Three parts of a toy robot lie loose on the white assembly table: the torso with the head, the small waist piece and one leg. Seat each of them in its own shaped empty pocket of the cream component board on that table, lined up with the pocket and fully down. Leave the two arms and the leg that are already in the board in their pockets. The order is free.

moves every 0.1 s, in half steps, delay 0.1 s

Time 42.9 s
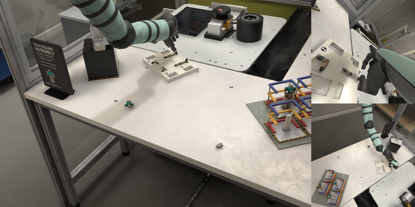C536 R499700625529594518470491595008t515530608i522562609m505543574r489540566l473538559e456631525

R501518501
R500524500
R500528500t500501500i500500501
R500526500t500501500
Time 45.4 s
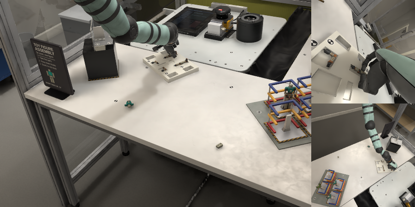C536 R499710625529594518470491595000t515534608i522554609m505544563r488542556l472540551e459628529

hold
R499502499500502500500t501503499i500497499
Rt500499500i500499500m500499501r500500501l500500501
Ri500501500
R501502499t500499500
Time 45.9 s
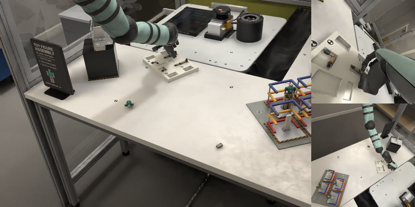C536 R499710625529594518470491595001t515533608i522554609m505543564r488542557l472540552e458628529

R501500499t500499500i500502500
Rt500498500i500502500
R500494500t500495500i500506500r500499500l500499500
R500486500t501494501i501508501m500500505r500498504l500498503
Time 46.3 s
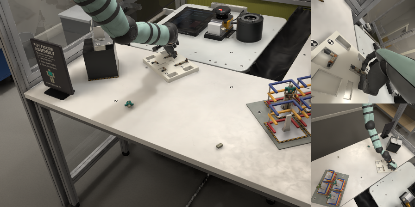C536 R499709625529594518470491595005t515531607i522558609m505543564r488542557l472539552e458629528

R500476500t500497501i500506501m500500506r500499505l500499505
R501470501t500501501m500500506r500499506l500499505
R500468500t500502500m500500505r500500505l500500504
R500470500
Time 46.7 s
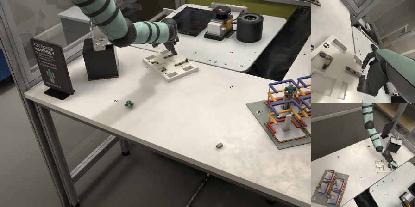C536 R499703625529594518471491595009t515529609i522563609m505543572r489540564l473538558e456630526

R500476500m500500502r500500502
R501484501
R500492500
hold
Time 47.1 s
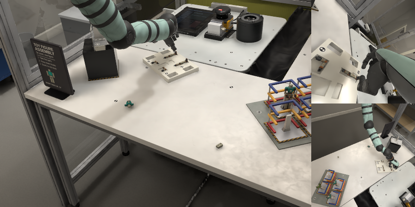C536 R499699625529594518470491595009t516529608i522563609m505543573r489540566l473538559e456631525

Rm500501501
hold
Rt500498500i500502500
R502500490500504500500t500497500
R504500480499510501500i500502500
R505502466497520503500
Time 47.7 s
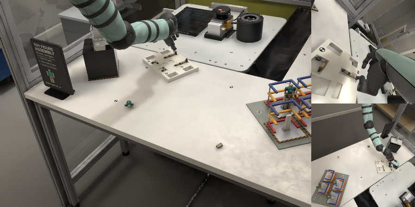C536 R500699624529594517473491596012t516528608i523565609m505544574r489540566l473538559e454632523

R507498459498526504500
R506500447498530504500
R511498440498534504500
R509500438498536507500
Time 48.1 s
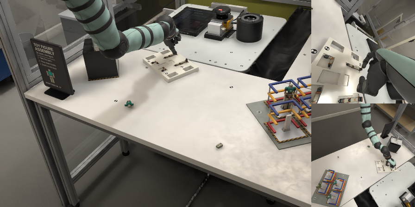C536 R501699613529595510493492599013t516527608i523566610m505544574r489540566l473538559e446638513

R512500438498536507500
R512500438498536504500
R512500438498536504500
R509500438500536506500
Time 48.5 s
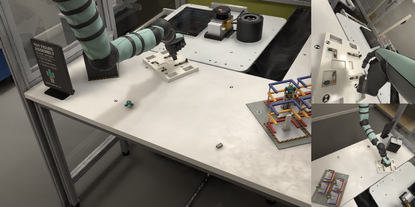C536 R504699599525597501522493597013t516527608i523566610m505544574r489540566l473538559e439641504

R512498438500536506500
R511500437500536506500
R510500440501538504500
R512502438501536504500
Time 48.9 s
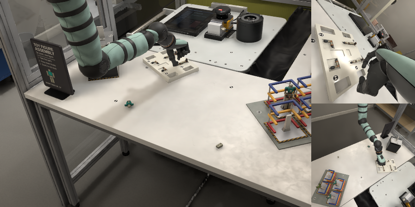C536 R506699585520598495548494587013t516527608i523566610m505544574r489540566l473538559e433642497

R512502438501536504500
R513502437501536504500
R512500438501536504500
R513500437503536506500
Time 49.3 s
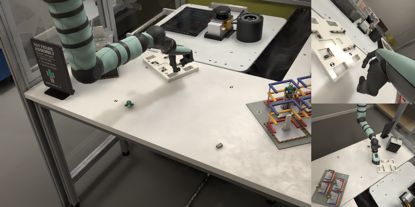C536 R508699571514599492571495571013t516527608i523566610m505544574r489540566l473538559e429643492

R512502438503536506500
R511502437501536504500
R511500437503536503500
R512502436503536503500
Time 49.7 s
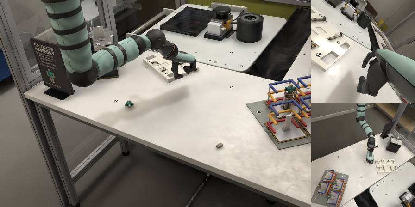C536 R511699557508599492588497548013t516527608i523566610m505544574r489540566l473538559e426643489

R512504436503536503500
R512502438505536503500
R511502437505536503500
R512502436504536502500
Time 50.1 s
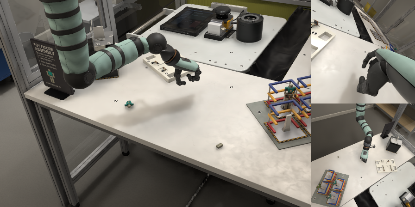C536 R513700542503600495598498521013t516527608i523566610m505544574r489540566l473538559e424643487

R512502438504536502500
R512502436504536502500
R512502436504536502500
R511504437506536500500
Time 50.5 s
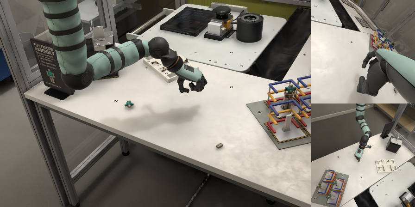C536 R516700528500600498600499494013t516527608i523566610m505544574r489540566l473538559e424643486

R511504437506536500500
R509504435506536500500
R511502437504536499500
R509504435504536499500
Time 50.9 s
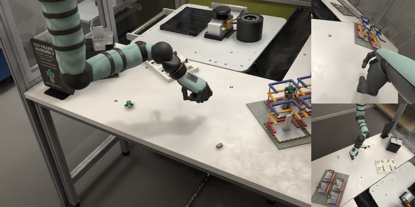C536 R518701514500600503594501466013t516527608i523566610m505544574r489540566l473538559e423643487

R509504435504536499500
R509504435504536499500
R511504437504536499500
R509504435506536497500
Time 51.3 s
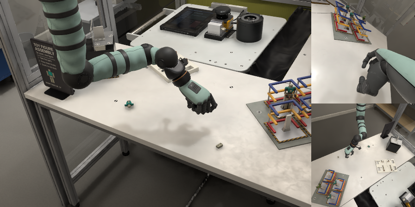C536 R520701499503600507581502441013t516527608i523566610m505544574r489540566l473538559e425643488

R509504435504536496500
R509506435503536497500
R511504437503536497500
R508504437504536496500
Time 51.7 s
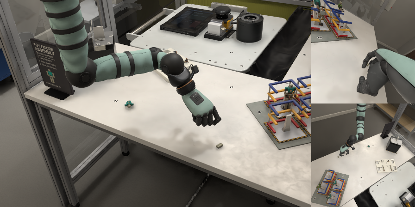C536 R523702485507599510561503421013t516527608i523566610m505544574r489540566l473538559e428643490

R508504440503534495500
R507504448502530496500
R507504459501524499500
R506502473501516499500
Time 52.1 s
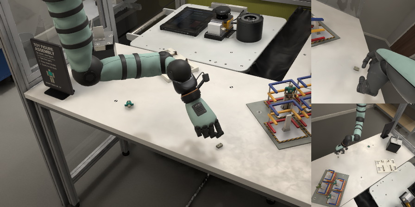C536 R525703473513599511540504409013t516527608i523566610m505544574r489540566l473538559e433643491

R502502485500510497500
R499502493
hold
hold
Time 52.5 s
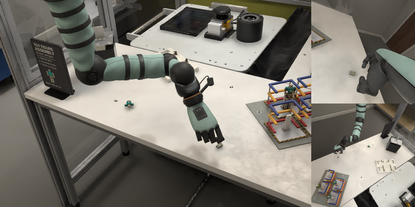C536 R525704469515598510535504406013t516527608i523566610m505544574r489540566l473538559e434643491

hold
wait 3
R507506499
R514512501
R521520503
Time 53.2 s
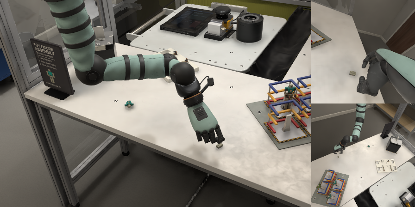C536 R526705469515598510535504406013t516527608i523566610m505544574r489540566l473538559e435643491

R523526501500500503500
R518528500
R514526501t500502500i500499500
R503526500t500503499i500498499m500500499
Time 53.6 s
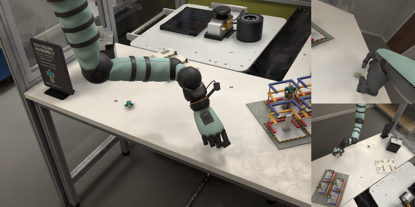C536 R531710470513599510535505406013t516527608i523566610m505544574r489540566l473538559e439642492

R500524500t500502500i500499500m500499500
R500518500t500504500i500496500
R501510499i500496501
Ri500495500
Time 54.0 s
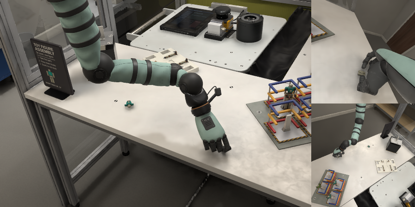C536 R531715470513599510535505406008t516531608i522563609m505543574r489540566l473538559e440642492

R500500500t500502500i500495500
Rt500502500i500495500
Rt500503500i500495500
Rt500500499i500499499
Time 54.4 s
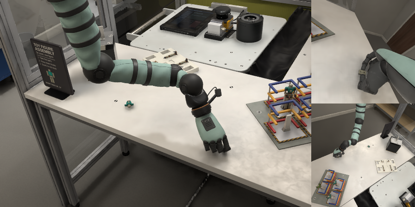C536 R531715470513599510535505406003t516533608i522557610m505543574r489540566l473538559e440642492

Rt501503498i500497497m500500498r500500498l500500499
Rt501505497i500495496m500500497r500500497l500500497
Rm500500497r500500497
Rt501506498i500494497m500500497r500500497l500500498
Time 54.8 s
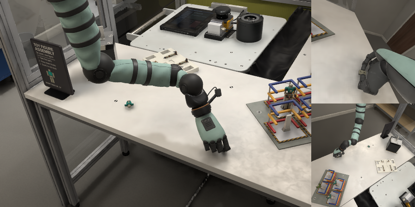C536 R531715470513599510535505406002t516533607i522557609m505543572r489540563l473538557e440642492

Rm500500497r500500497l500500498
Rm500500497r500500497l500500498
Rm500500497r500501497l500500498
hold
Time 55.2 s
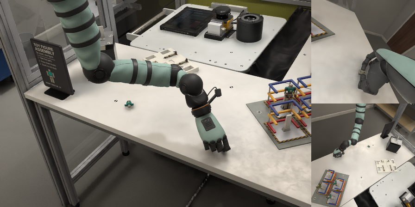C536 R531715470513599510535505406002t516533607i522557609m505543568r489541559l473538554e440642492

Rm500500497r500501498l500501498
hold
Rm500500497r500501498l500501498
R503496500
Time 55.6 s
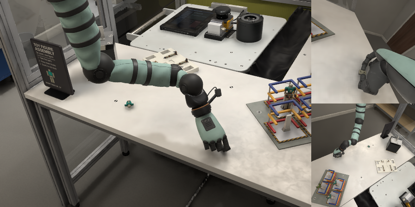C536 R531715470513599510535505406002t515533607i522556609m505543565r488542557l473539552e440642492

R501490501
R500480500t501506498m500502499r500501499l500501499
R499470499
R498464504500498500500
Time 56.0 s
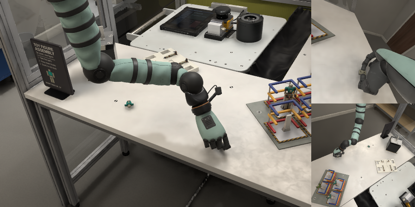C536 R531712470514599510535505406002t515533608i522556609m505544563r488543556l472540551e440642492

R496466514500496500500
R491474529500492500500
R489482550500484500500
R483490571500478500500
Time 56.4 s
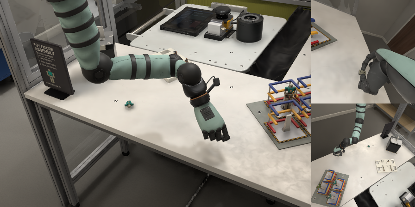C536 R530705475513599511539504408003t515533608i522557609m505545563r488543555l472540551e437642492

R479496588500474500500
R478500595500470500500
R477500598500470500500
R476500596500470500500
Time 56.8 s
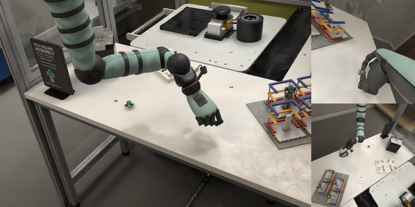C536 R525704494511599512558504419003t515533608i522557609m505545563r488543555l472540551e431643492

R477500598503470500500
R477502598501470501500
R477500598501470501500
R477500598503468500500
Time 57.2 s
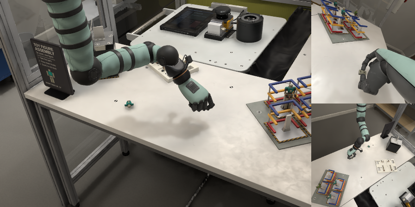C536 R520704516508599514575504434003t515533608i522557609m505545563r488543555l472540551e430643492

R477500598501468499500
R477500598500470500500
R479498599501470501500
R476500596501470501500
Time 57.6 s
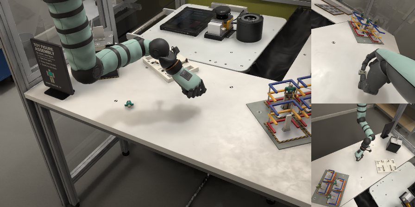C536 R514704538505599516588504453003t515533608i522557609m505545563r488543555l472540551e431643495

R476500596501470501500
R477498598503470500500
R479498597501470499500
R477500598500470500500
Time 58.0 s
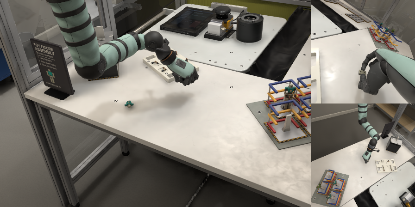C536 R509704560501599517597504475003t515533608i522557609m505545563r488543555l472540551e433642501

R479500599501470501500
R477500598501470501500
R476500596500470500500
R477498598501470499500
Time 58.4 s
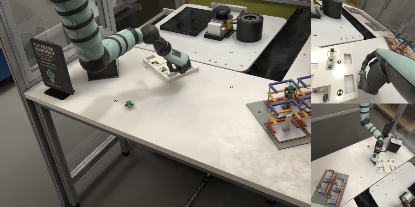C536 R503704582496599516600504498003t515533608i522557609m505545563r488543555l472540551e435640511

R477498598503470500500
R479498588501472501500
R483498571501478501500
R489502550500484500500
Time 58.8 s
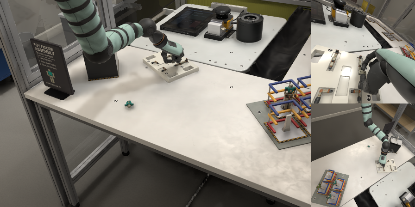C536 R498704603493599515598504520003t515533608i522557609m505545563r488543555l472540551e438637520

R493504531500490500500
R496502517
R500502506501498501500
hold
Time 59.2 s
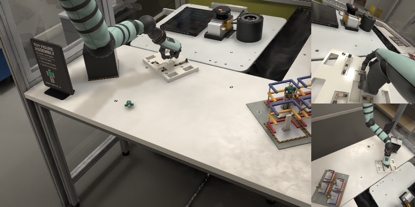C536 R497705609492599515596504526003t515533608i522557609m505545563r488543555l472540551e439636523

R501500499501500499500
hold
hold
hold
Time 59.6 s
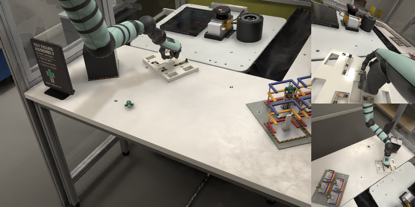C536 R497705609492598515596504526003t515533608i522557609m505545563r488543555l472540551e438636522

hold
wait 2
R501506501
R503510506
R505514506
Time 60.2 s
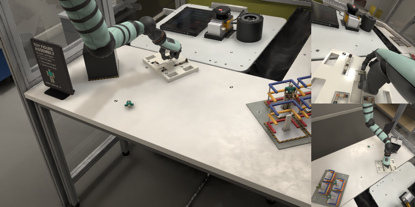C536 R497706609492598515596504526003t515533608i522557609m505545563r488543555l472540551e439636523

R504518504
R501518501
R501516501
R503512500
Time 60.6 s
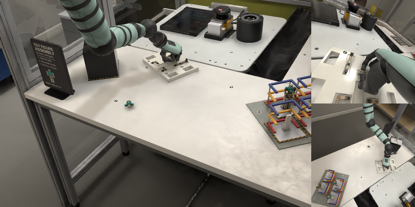C536 R498710610492598515596504526003t515533608i522557609m505545563r488543555l472540551e440635525

R500508500
hold
hold
R499502499499500501500t501505499i500495498
Rt500502499i500498499
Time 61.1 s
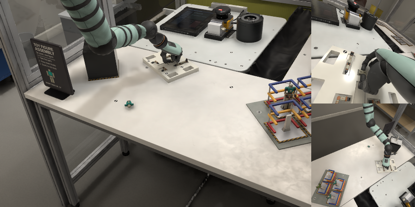C536 R498710610492598516596504526003t515533608i522557609m505545563r488543555l472540551e440635525

Rt500499500i500501500
hold
Rt500499500i500501500
R500500500t500499500i500502500
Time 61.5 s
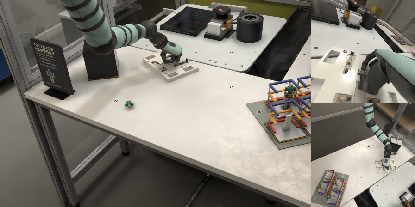C536 R498711610492598515596504526004t515532608i522557609m505545563r488543555l472540551e440635525

R500494500t500497500i500504500
R500488500t500495500i500505500
R500478500t500497500i500504500m500499503r500499503l500499502
R500470500t500500501i500503501m500499507r500499505l501498505
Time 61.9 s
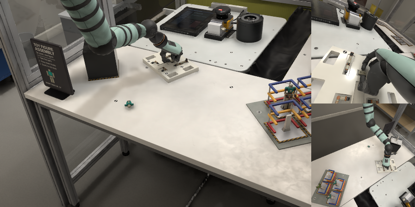C536 R498709610492599515596504526010t515528608i522562609m505545563r488543555l472540551e439635524

R500472500m500498507r500499505l501498506
R500478500m500500506r500499505l500499505
R500486500m500500504r500499505l500500504
Rm500500503r500499504
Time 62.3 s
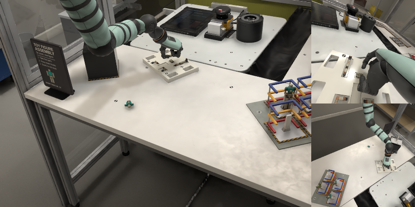C536 R498703610492598515596504526010t515529609i522564610m505543571r488541562l473538557e439636524

R501498501m500500502r500499503
hold
hold
hold
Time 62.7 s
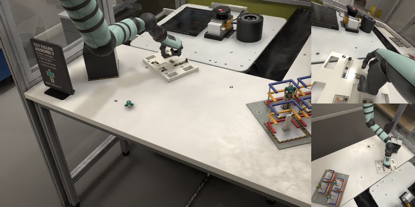C536 R498703610491599515596504526010t515529609i522564610m505544574r489540566l473538559e439635524

hold
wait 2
R495500488500496500500t500496500i500503500
R491500475500492500500t501493500i501506500
R487502461500486500500
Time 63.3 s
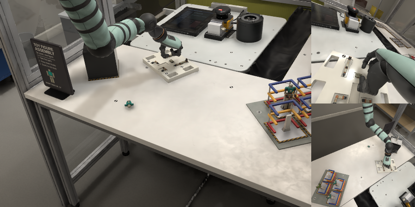C536 R497703607491599515596504529015t515526609i523567610m505544574r489540566l473538559e438637520

R483500451500480500500t500497500
R479502438500476500500
R477502432500474500500
R479500441500476500500
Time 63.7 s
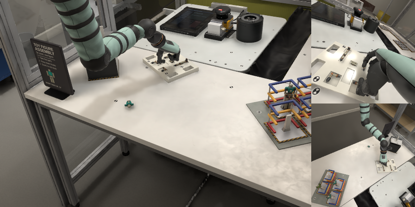C536 R493703594489599513589504545019t515523609i523570610m505544574r489540566l473538559e434642504

R484500455500482500500
R489500472501488501500
R494500484501494501500
R499500493500498500500
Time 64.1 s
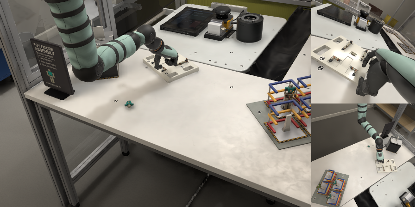C536 R490703587488599512584504554019t515523609i523570610m505544574r489540566l473538559e430643495

R500500497500498500500
hold
R500500500
hold
